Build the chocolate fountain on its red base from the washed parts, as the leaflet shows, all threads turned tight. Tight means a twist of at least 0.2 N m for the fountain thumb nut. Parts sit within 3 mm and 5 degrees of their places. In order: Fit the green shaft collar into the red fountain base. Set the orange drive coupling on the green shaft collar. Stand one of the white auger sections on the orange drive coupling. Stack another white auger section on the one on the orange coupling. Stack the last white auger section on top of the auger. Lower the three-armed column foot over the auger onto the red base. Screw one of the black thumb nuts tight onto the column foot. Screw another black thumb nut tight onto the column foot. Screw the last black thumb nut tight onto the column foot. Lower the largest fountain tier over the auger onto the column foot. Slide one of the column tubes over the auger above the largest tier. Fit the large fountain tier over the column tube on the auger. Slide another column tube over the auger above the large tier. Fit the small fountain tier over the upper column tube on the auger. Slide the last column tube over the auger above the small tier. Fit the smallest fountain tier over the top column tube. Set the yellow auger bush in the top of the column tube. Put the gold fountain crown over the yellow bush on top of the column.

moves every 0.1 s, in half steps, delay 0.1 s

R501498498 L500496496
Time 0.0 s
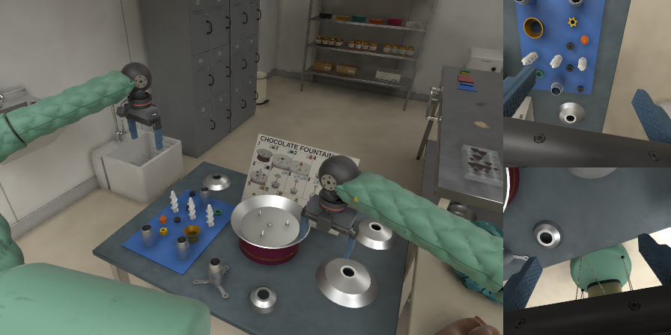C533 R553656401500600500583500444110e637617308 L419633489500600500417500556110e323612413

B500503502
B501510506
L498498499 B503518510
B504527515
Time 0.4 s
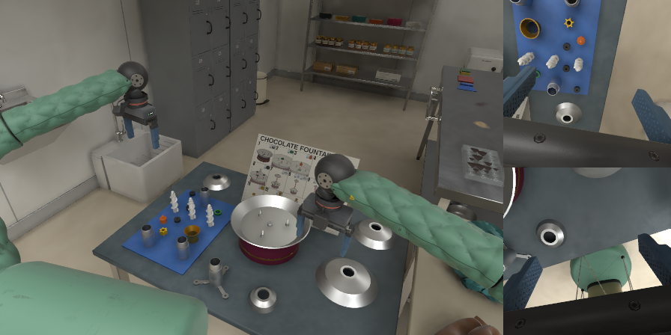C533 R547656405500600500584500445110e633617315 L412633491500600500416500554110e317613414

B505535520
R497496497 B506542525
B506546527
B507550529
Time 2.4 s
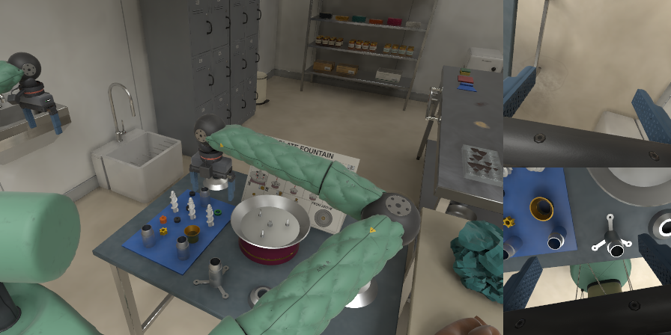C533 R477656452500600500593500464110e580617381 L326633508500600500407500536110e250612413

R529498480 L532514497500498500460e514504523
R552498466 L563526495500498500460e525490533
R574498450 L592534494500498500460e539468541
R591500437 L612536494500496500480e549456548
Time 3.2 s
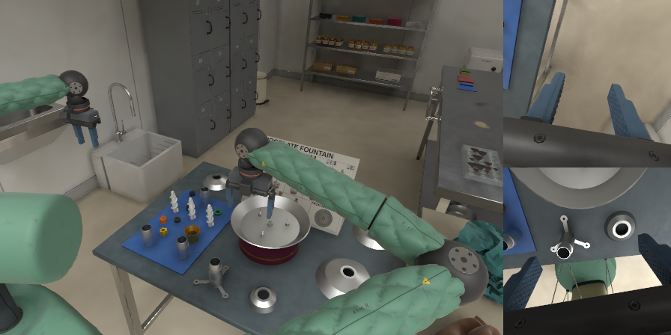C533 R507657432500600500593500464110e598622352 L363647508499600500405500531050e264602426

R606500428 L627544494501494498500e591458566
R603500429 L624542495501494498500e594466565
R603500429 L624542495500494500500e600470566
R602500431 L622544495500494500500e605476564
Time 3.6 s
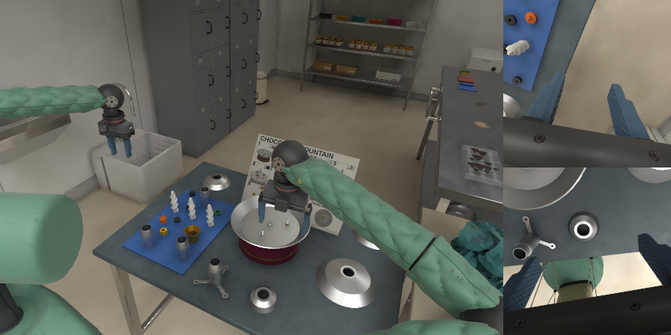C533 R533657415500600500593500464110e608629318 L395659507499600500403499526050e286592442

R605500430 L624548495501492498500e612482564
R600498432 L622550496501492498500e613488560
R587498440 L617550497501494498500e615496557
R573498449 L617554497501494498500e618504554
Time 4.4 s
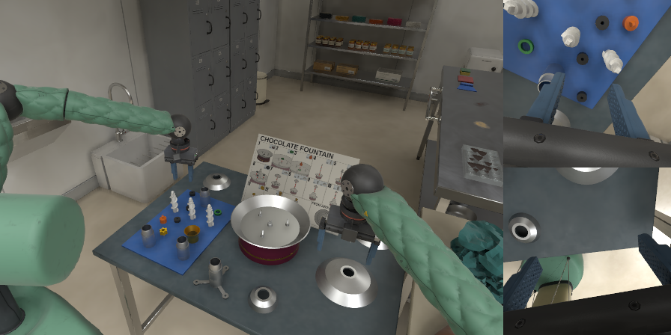C533 R565658395500600500593500464110e609637282 L448684506499600500401499516050e335590464

L607572499501494498500e624540537
L593574497501494498500e611548531
L582582497e604554526
L557578499501496498500e583552521
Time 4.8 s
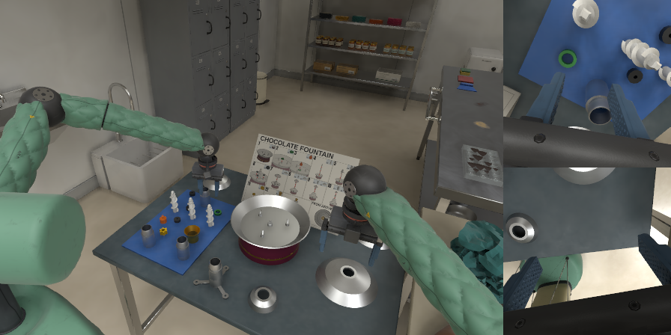C533 R565658394500600500593500464110e609637281 L470702505499600500401499512050e358598470

L532566501
L511546500
L500530500
L497512501
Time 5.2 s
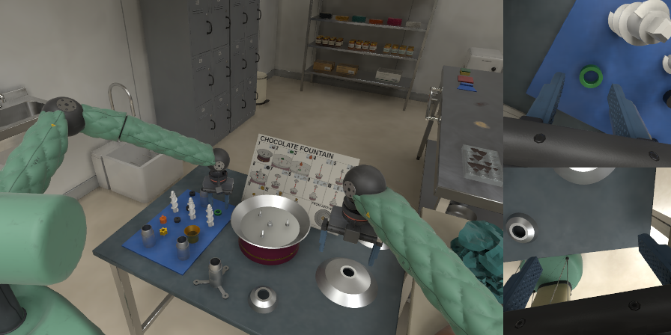C533 R565658394500600500593500464110e609637281 L475714505500600500401500511050e364604473

hold
hold
hold
hold
hold
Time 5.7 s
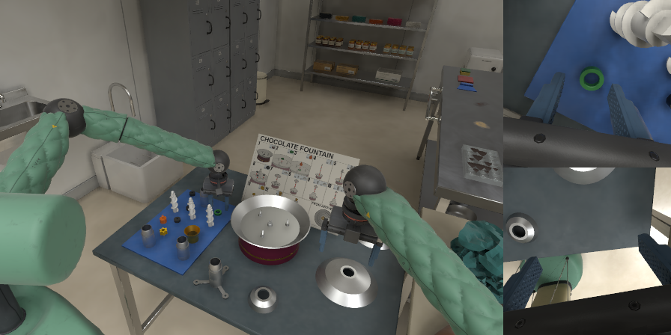C533 R565658394500600500593500464110e609637281 L475714506500600500401500511050e364605473

R496496500 L496496498
R494494499 L494494499
R494494499 L494494499
hold
hold
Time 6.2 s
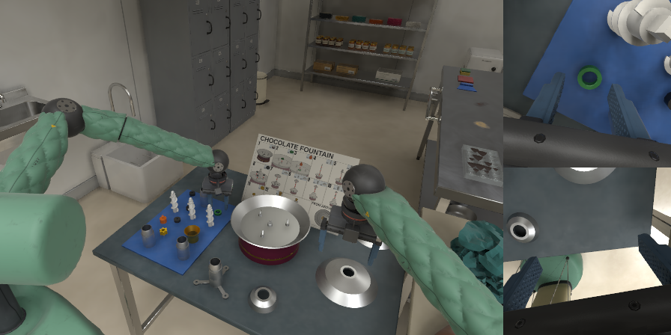C533 R565658394500600500593500464110e609637282 L474714505500600500401500511050e364605473

R498496499
hold
L496506500
L493518501500498500500e504536511
L493522501e501546513
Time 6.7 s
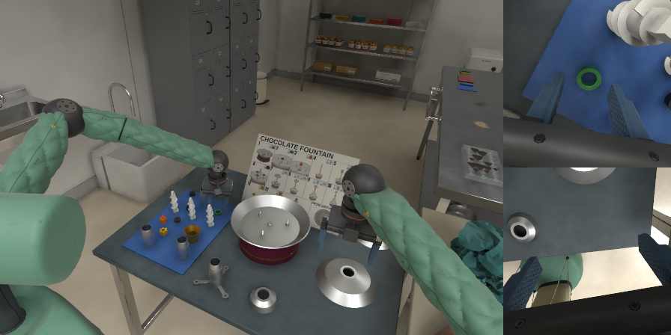C533 R565658394500600500593500464110e609637282 L474716506500600500401500510050e363607473

L496520498e504540511
L497514497e508530508
L497510497
hold
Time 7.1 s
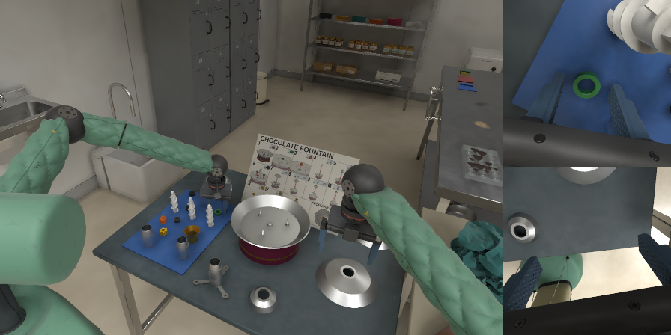C533 R565658394500600500593500464110e609637282 L473720506500600500401500510050e362612475

L498500499
L498498499502500501460
L498498499502500501460
L498496499501500498460
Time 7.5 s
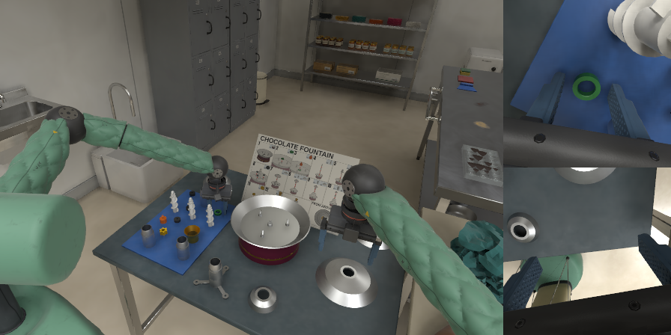C533 R565658394500600500593500464110e609637282 L473720506499600501401499510050e362612475

hold
L498498499500500500471
hold
hold
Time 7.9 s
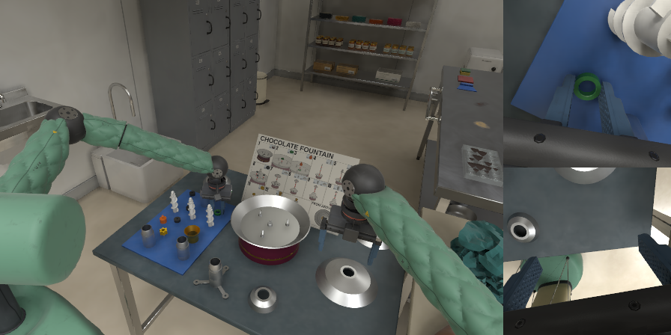C533 R565658394500600500593500464110e609637282 L474720506500600501401500510028e362612475

hold
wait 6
L499484497
L499468497
L502440496
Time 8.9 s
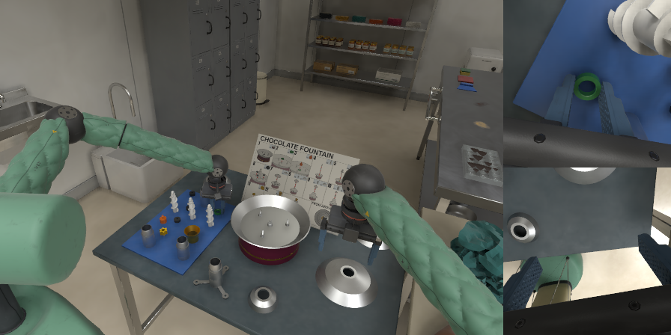C533 R565658394500600500593500464110e609637282 L474717506500600501401500510028e361610474

L508414492e506470492
L521400481e521458487
L540398467500498500500e534460487
L559412454e554466486
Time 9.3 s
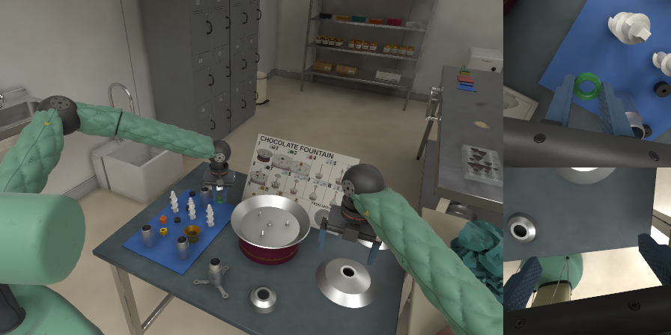C533 R565658394500600500593500464110e609637281 L479697502500600501400500510028e363600471

L575430443e571474487
L585454435498498499500e584486489
L589472432e591494487
L592486429e598502486
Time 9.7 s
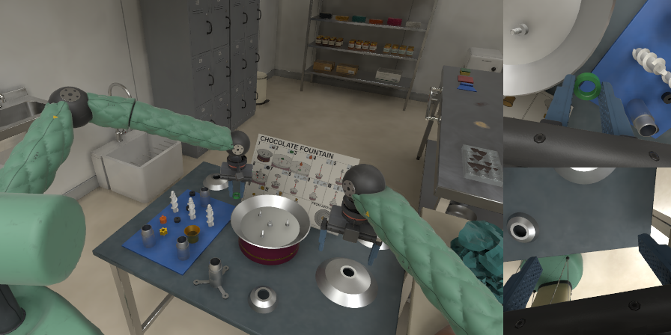C533 R565658394500600500593500464110e609637282 L498687488500600500400500508028e378594468

L592496429e600510485
L589508432500498500500e600518485
L579516439e592524485
L560522452e575526489
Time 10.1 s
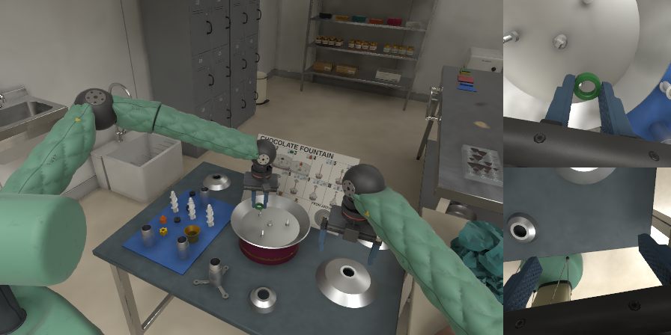C533 R565658394500600500593500464110e609637282 L518688474499600500400499507028e397594464

L542528464501500498500
L519524482
L505518493
L498508499
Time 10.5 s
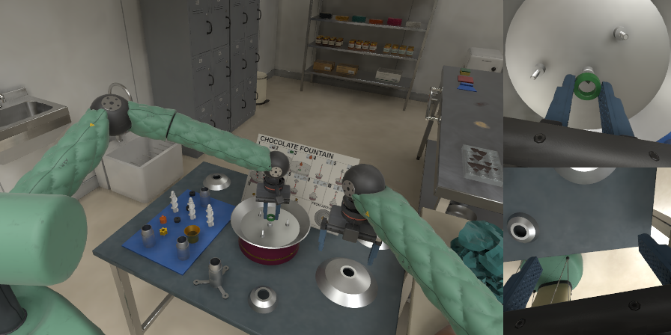C533 R565658394500600500593500464110e609636282 L524694469500600500400500507028e404597463

hold
hold
hold
L496500498
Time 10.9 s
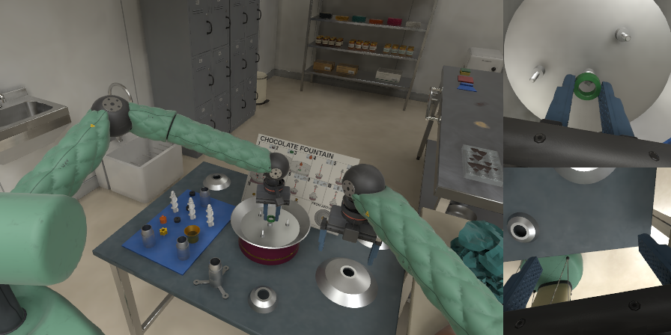C533 R565658394500600500593500464110e609636282 L524695469500600500400500507028e404598463

L495504498
L495506498
L496506498
L498506499
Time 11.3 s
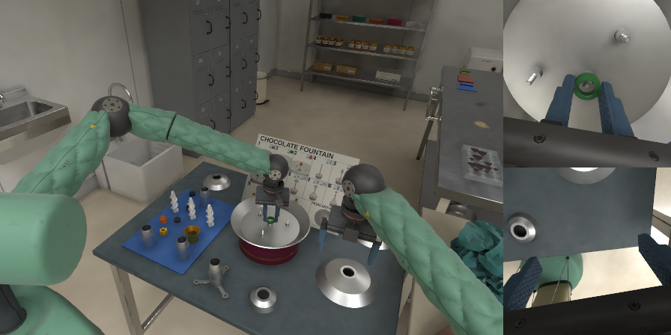C533 R565658394500600500593500464110e609636282 L524696469500600500400500507028e404599464

L498506499
L498508499
L498506499
L496506498
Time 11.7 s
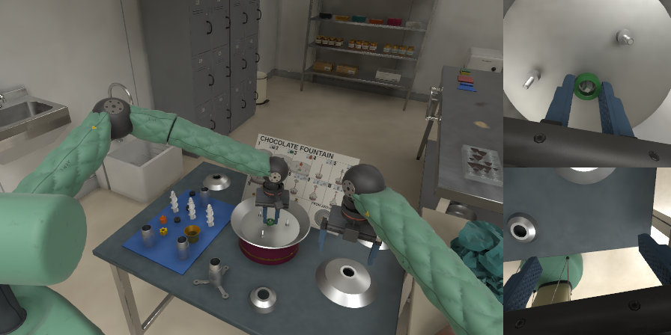C533 R565658394500600500593500464110e609636282 L524699469500600500400500507028e404600464

L496506498
L498506499
L498506499e516512498
L498504499
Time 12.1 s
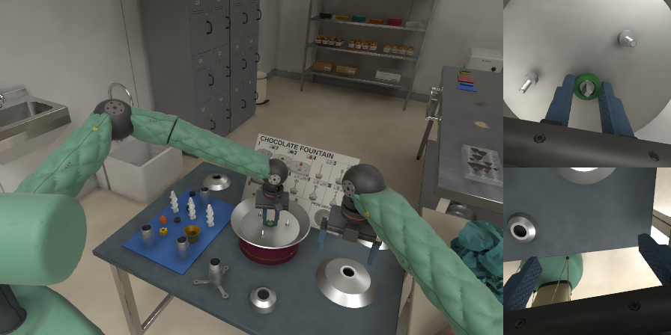C533 R565658394500600500593500464110e609636282 L524701469500600500400500507028e405601464

L498502499
hold
hold
L496500498500500500517
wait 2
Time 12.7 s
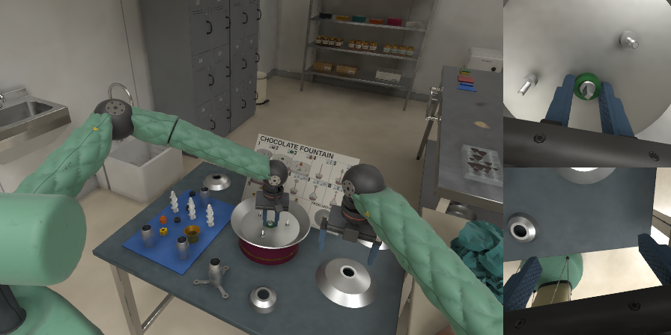C533 R565658394500600500593500464110e609636282 L524701469500600501400500507028e405600464

hold
hold
hold
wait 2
L497496501
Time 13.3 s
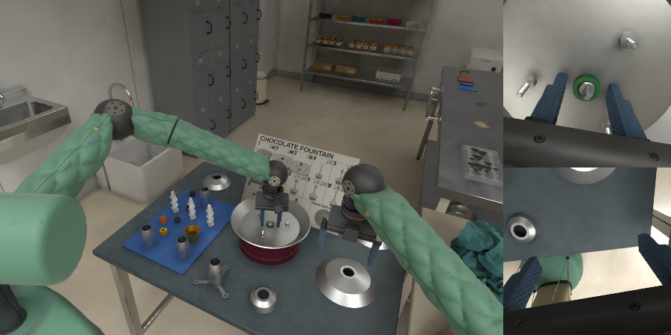C533 R565658394500600500593500464110e609636282 L524701469500600500400500507045e405601464

hold
hold
hold
L497480497
L495460498
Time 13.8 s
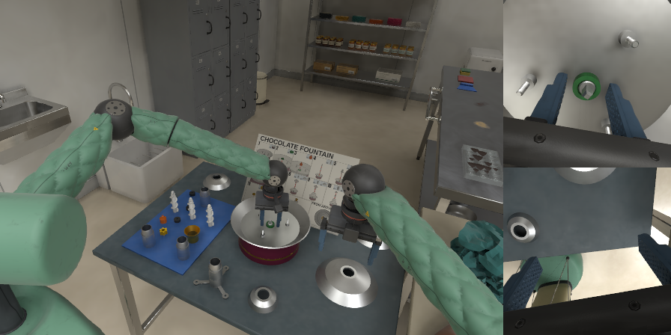C533 R565658394500600500593500464110e609636282 L524701469500600500400500507045e404600464

L483436504500506500500e488482497
L464422506500512500500e468474499
L428422514500520500500e435474509
L396434522500528500500e406480516
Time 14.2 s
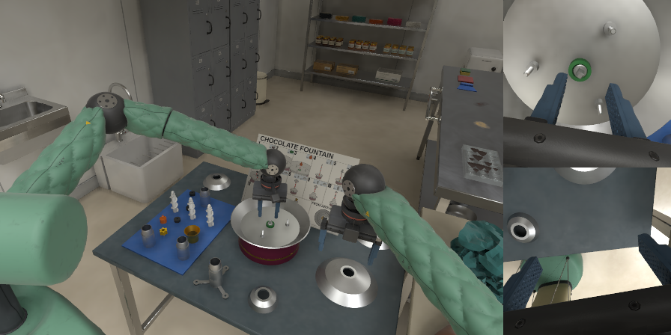C533 R565658394500600500593500464110e609637282 L518687470500600501401500514045e393592464

L381454527498532499500e393492519
L374474528498534499500e389504519
L369488530500536500500e384512517
L372500527499538502500e390522513
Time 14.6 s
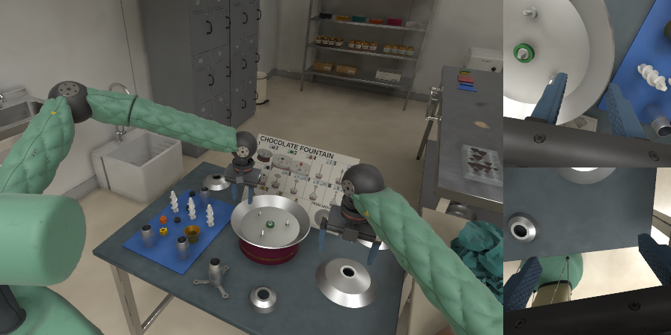C533 R564658394500600500593500464110e609636282 L492679476501600501407501538045e366590467

L372512529499540502500e389530510
L369522530499540502500e388538508
L374530528499538502500e394540504
L374538528500538500500e396544498
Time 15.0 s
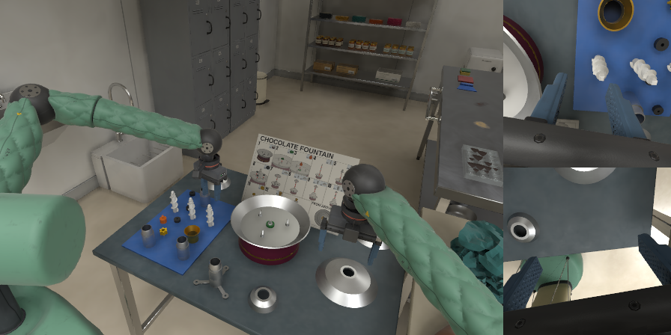C533 R565658394500600500593500464110e609637282 L464682482500600500423500564045e338596468

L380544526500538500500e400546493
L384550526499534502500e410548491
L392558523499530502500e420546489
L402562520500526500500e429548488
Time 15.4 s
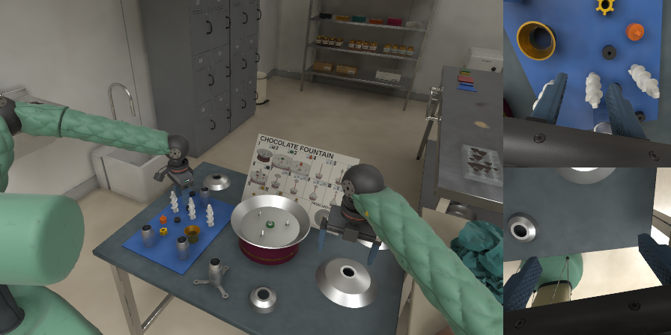C533 R565658394500600500593500464110e609637281 L438693488500600500443500582045e315605464

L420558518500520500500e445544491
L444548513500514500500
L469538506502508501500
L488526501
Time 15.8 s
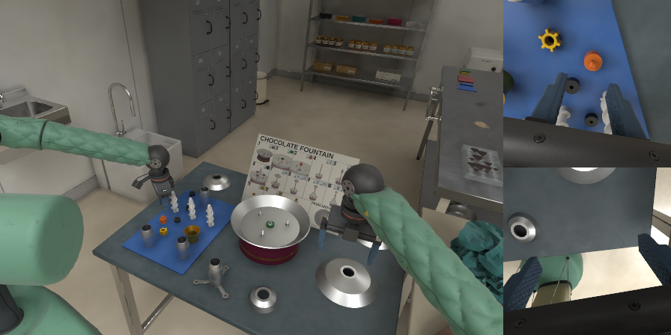C533 R565658394500600500593500464110e609637281 L422706492501600500456501590045e305613462

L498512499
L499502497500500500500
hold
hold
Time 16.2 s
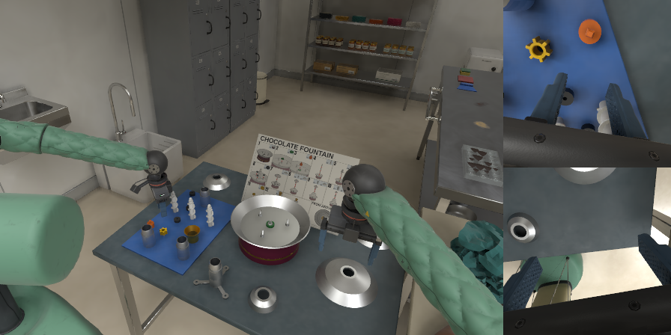C533 R565658394500600500593500464110e609637282 L422708492500600500456500590045e305614462

L482492490500504500500
L468488479500510500500
L454484467500516500500e460502481
L447486462500518500500e458502477
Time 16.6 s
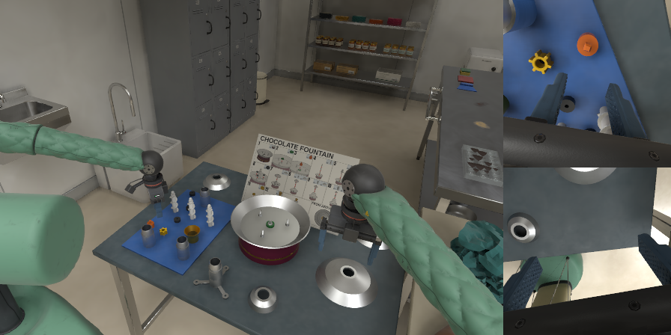C533 R565658395500600500593500464110e609637282 L416707488500600500463500593045e298614459

L464500473500512500500e477506488
L485514489499506502500
L496512498
hold
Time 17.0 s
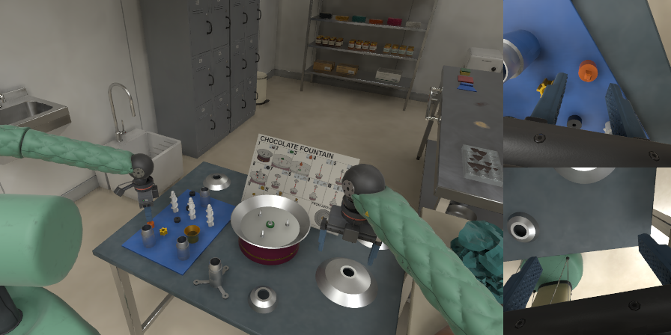C533 R565658394500600500593500464110e609637281 L412708484499600500469500595045e295615457

hold
hold
hold
hold
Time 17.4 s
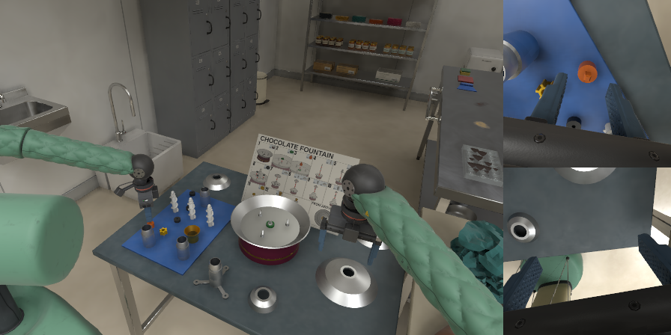C533 R565658394500600500593500464110e609637282 L412708484499600500468500595045e294615457

L500500500
hold
L498500499
hold
hold
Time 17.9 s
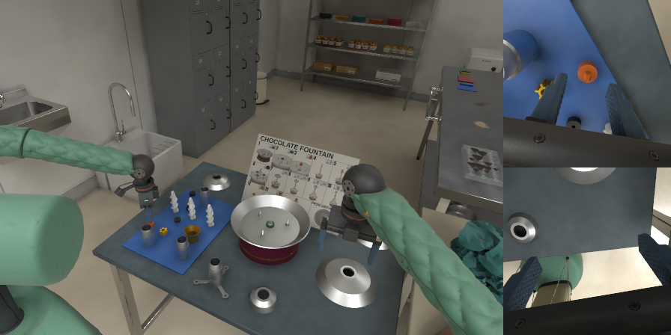C533 R565658394500600500593500464110e609637282 L412709484499600500468500595045e295615457

hold
L496508498501500498500
L496520498
L496532498
L498538499
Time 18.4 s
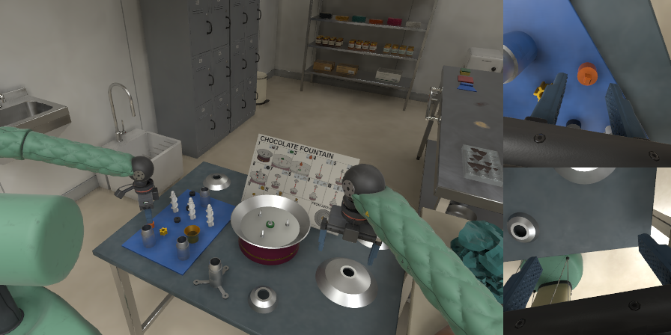C533 R565658394500600500593500464110e609637282 L412712484500600500468500595045e295617458

L498532499
L498520499e511508509
L498512499e512500507
L498508499
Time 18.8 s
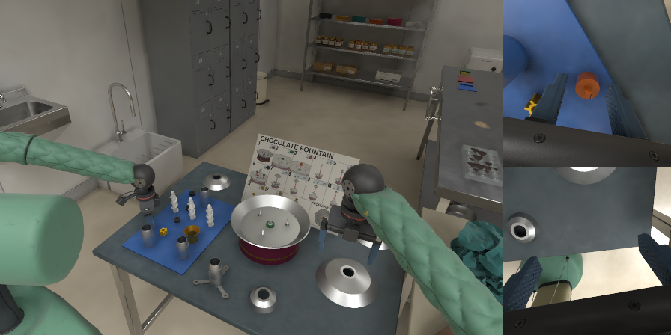C533 R565658395500600500593500464110e609637281 L412718484500600500468500595045e295619459

hold
hold
L498498499501500498460
L498498499501500498460
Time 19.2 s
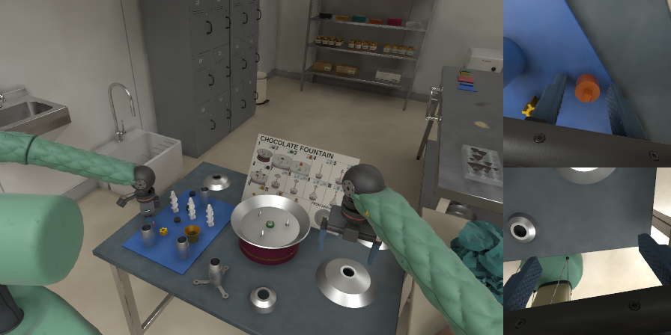C533 R565658394500600500593500464110e609637281 L412720484500600500468500595045e296619459

L498498499500500500460
L498498499500500500465
hold
hold
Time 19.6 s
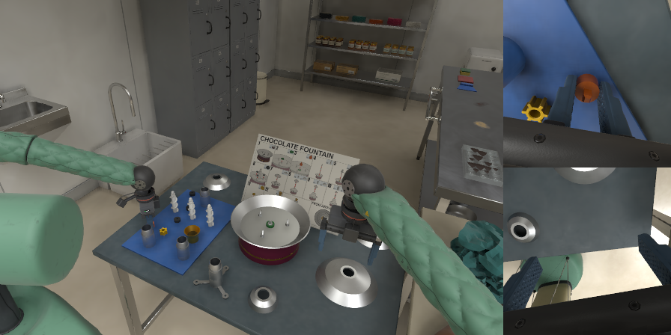C533 R565658394500600500593500464110e609637281 L412720484500600500468500595025e296619459

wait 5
L498486499
L503472499
L519458495500504500500
L543448491500508500500
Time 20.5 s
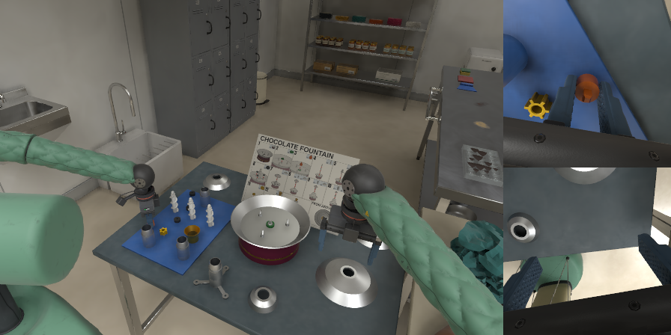C533 R565658394500600500593500464110e609637281 L413716484501600500469500595025e297617459

L571440487498514499500e565470526
L591436487500518500500e587462531
L602436486500520500500e599464533
L606442483500522500500e602472531
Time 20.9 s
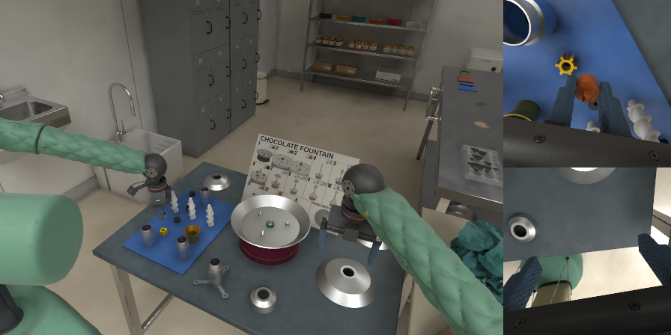C533 R565658394500600500593500464110e609637282 L430703482500600500480500598025e313609464

L608448482500524500500e607476529
L608454482500524500500e609480526
L610460483501526498500e612486523
L615462482499526497500e614490519
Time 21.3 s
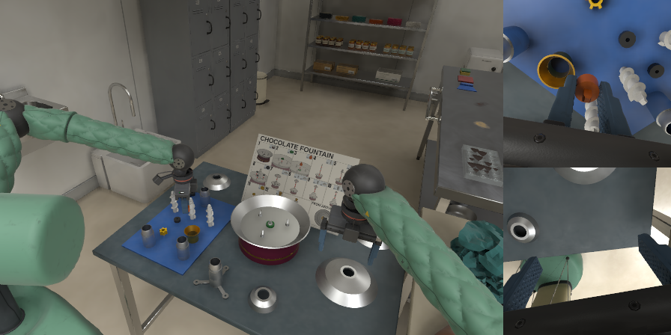C533 R565658394500600500593500464110e609637282 L451693479500600500496500600025e329604468

L616468483499526497500e617498516
L616474483501526498500e620500511
L617478481501526498500e623508508
L615486482501524498500e623514504
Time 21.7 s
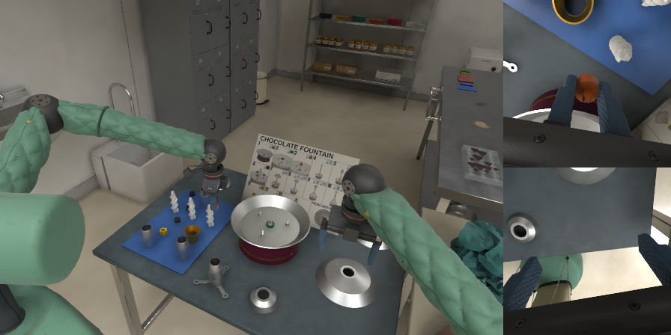C533 R565658394500600500593500464110e609637282 L481686475500600499518501598025e360602472

L617492481501524498500e627518499
L615498481501522498500e624524495
L613508482501520498500e624530491
L600516485503516499500e612534488
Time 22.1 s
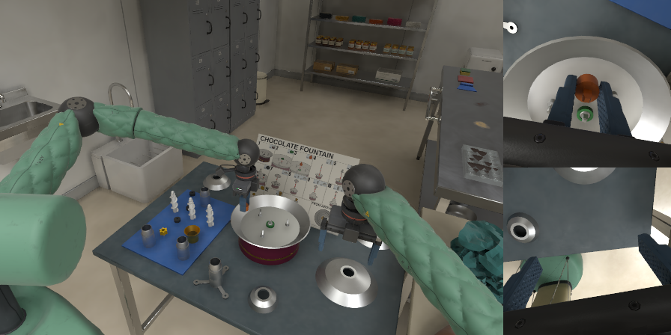C533 R565658394500600500593500464110e609636282 L507686471500600499536501593025e386605471

L577522488503512499500e590536489
L552526490501508498500e567534492
L524522495501504498500
L505518498
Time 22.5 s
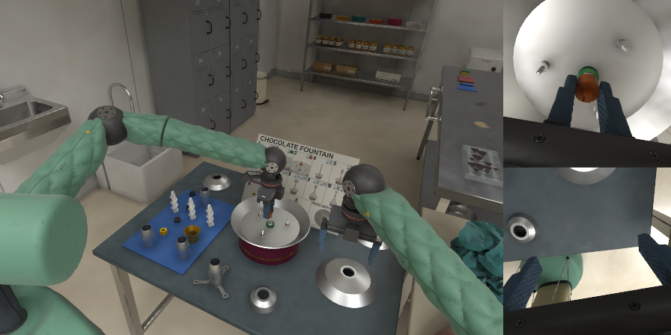C533 R565658394500600500593500464110e609637282 L523691469500600499543500590025e399609469

hold
hold
L498498499
hold
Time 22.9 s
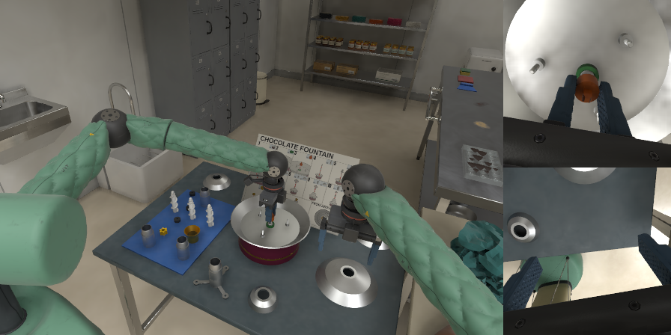C533 R565658394500600500593500464110e609637282 L524693469500600500544500590025e399610469

hold
L497498501
L497502501500502500500
L498506499
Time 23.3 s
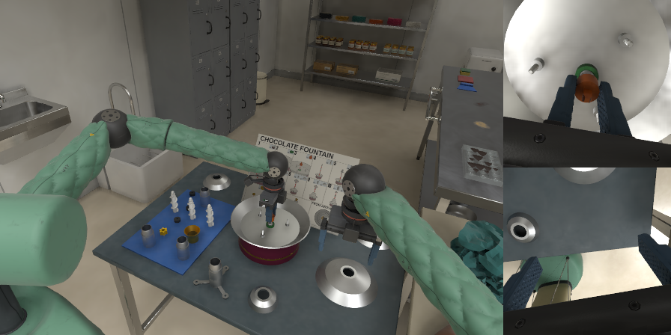C533 R565658394500600500593500464110e609637282 L524694469500600500544500590025e399611469

L498506499
L498506499
L498508499
L498510499
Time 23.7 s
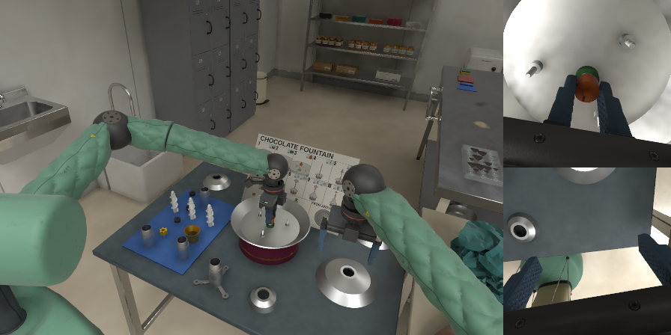C533 R565658394500600500593500464110e609637282 L524696469500600500544500590025e400612469

L498508499
L498506499
hold
L497500501
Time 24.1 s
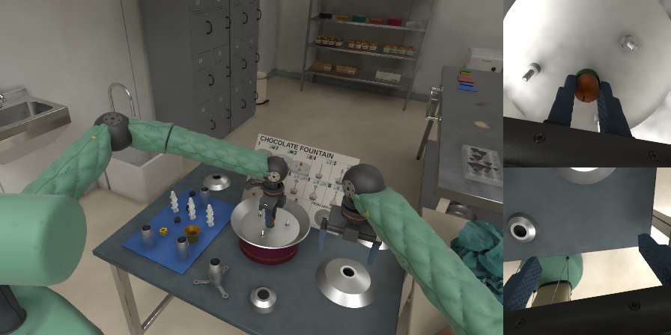C533 R565658394500600500593500464110e609637282 L524698469500600500544500590025e400613470

hold
hold
L498498499
hold
hold
hold
L498496499
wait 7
L496496498500500500516
hold
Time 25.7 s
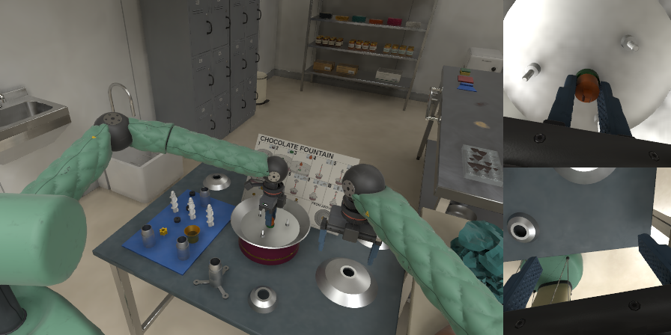C533 R565658394500600500593500464110e609637282 L524698469500600500544500590025e400613470

hold
hold
L498498499
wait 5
L499496497
hold
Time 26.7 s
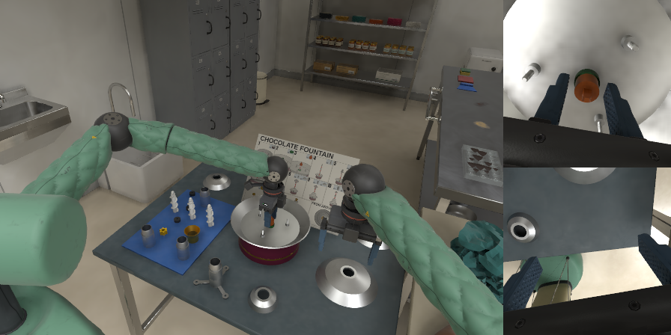C533 R565658394500600500593500464110e609637282 L524698469500600500544500590041e400613470

hold
hold
L496482500
L495468502
L493456501
